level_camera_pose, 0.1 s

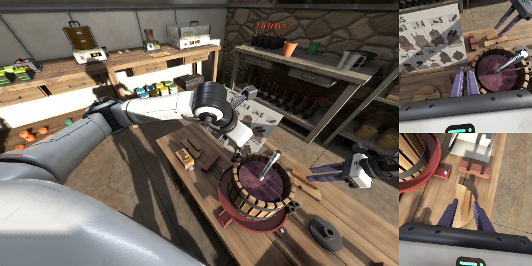R 488 529 285, -34 87 34, 72 1 70, 44. L 142 350 313, 47 82 33, 58 0 -82, 7. Base. Camera 616, 0 70 72, 100 0 0
R622632321466587534572501570044 L536587328547582533558500418007 B500500500

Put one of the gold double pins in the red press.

R623634321466588534571500570044 L536587328547582533557500418000
